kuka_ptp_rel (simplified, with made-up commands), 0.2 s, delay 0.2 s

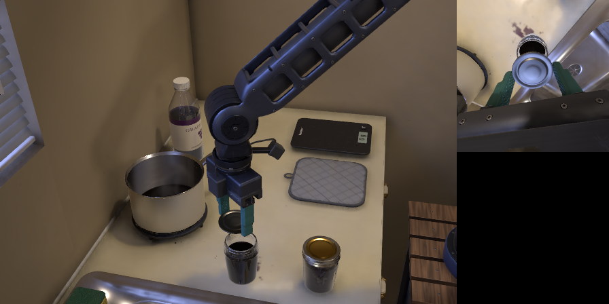R joints -19 12 5 117 -1 51 -25, 664 147 157, 0 0 -100, -76 65 0, 65. Camera 454 865 789, 24 -80 -54, -96 -26 -4

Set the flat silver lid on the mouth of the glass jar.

PTP_REL {A1 0.02, A2 0.94, A3 0.00, A4 0.75, A5 -0.14, A6 -1.69, A7 0.10}
GRIP(60.6)
